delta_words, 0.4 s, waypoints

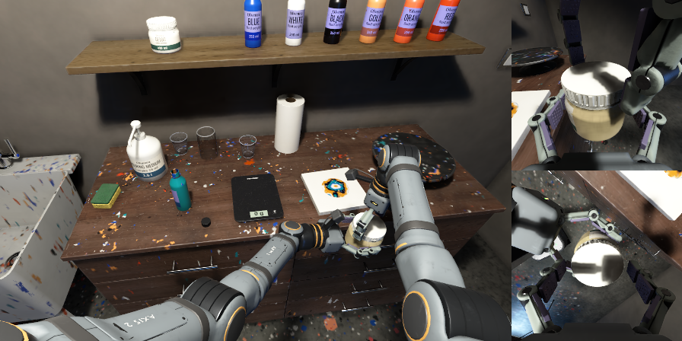R 302 593 434, 0 100 0, 74 0 67, 101. L 310 635 435, 97 18 16, 16 1 -99, 91. Head 21 42. Camera 1622, 0 67 74, 100 0 0

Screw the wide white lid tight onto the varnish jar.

R up 13 tipaway 0 L right 0 tipaway 0 close 10
